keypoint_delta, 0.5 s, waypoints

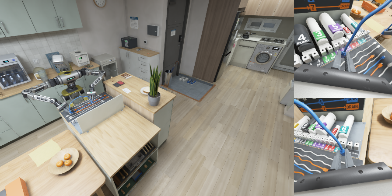R -922 1037 1132, 78 58 -22, -27 0 -96, 13. L -732 1037 1337, 8 59 -81, -99 0 -10, 13. Base. Camera 1151, 0 60 80, 100 0 0

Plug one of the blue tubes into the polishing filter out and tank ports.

R510511461499497486505498510 L402510344513497499488497497 B500500500
